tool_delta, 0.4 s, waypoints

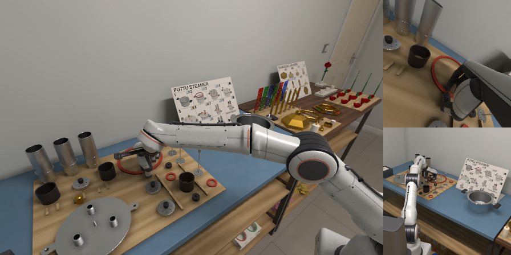R -183 565 584, 0 100 -1, -43 0 90, 0, tips 24 52 155, 27 78 157, 9 62 91, -14 58 82, -31 59 74. Base. Camera 571, 1 50 86, 100 -2 0

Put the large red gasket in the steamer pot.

R500499493500500500501t503520489i503480488m500502498r500501498l500500499 B500500500
